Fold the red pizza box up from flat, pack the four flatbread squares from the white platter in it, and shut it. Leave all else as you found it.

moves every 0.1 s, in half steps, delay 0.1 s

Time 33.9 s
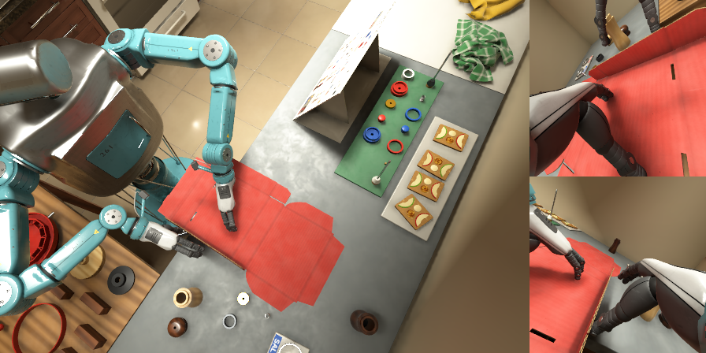C568 R419730287537593497574469441096t520493625i521605624m504606626e334679250 L449747318501600498486502599096t514529613i521380615m504378615e452673411

R438514494483528523500t496496499e531496508 Li500499499
R437516517483524523500t496496499e548504514 Lm500500501
R468516539488516516500e569510525
R508514555e584512536
R538510557 Li500501501
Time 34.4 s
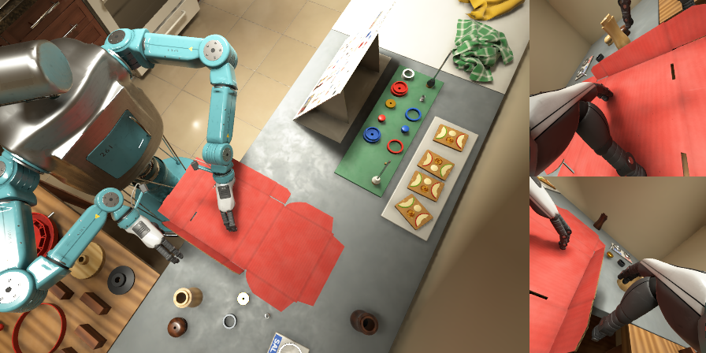C568 R407733290520596480566472430096t516489623i521605624m504606626e348680255 L449747319501600497486503599096t514529613i521379614m504378615e452673411

R555504551 Lt501499501
R570502539
R580504522
R580502489t502502501e528492520 Li500500499
R568502460e501486498 Li500499499
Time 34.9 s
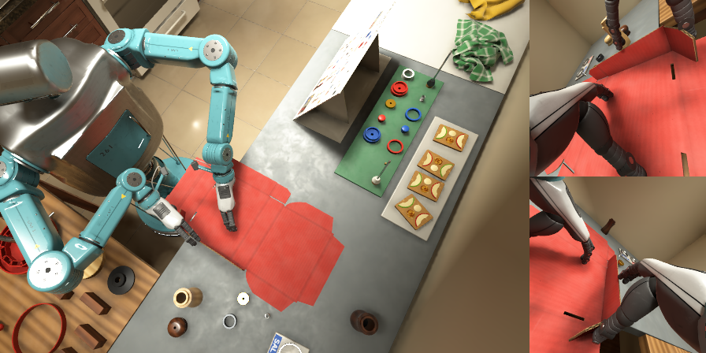C568 R423734300518596480566473430096t514487623i521605624m504606626e362681264 L450747318501600497486503599096t514529613i521380615m504378615e452673411

R542506441 Lt501499500
R517512440 Lt501498501
R499514452t501502501 Li500501501m500501501
R492516467
R493514477
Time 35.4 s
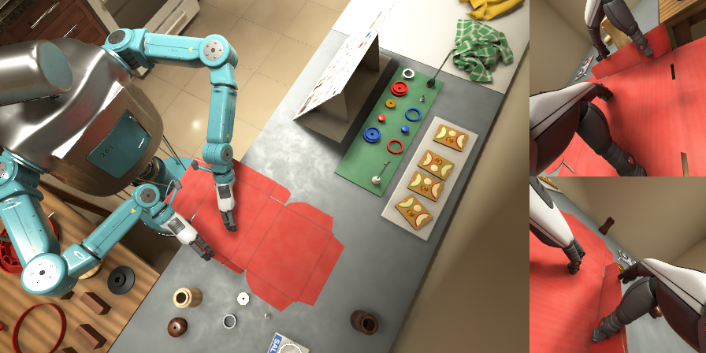C568 R429736287519596480566473430096t516488623i521605624m504606626e356681260 L449747319501600497486503599096t514529613i521379615m504378615e452673411

R496510483t499501500 Lt501499501
R501500498t498503501i500501500m500499500 Li500499499
R506490513t498508502i500498501m500497500 Lt501500500m500500501
R510474525t498500500i500500501m500500499
R511460531500498500500t499497499m500501500e522474514
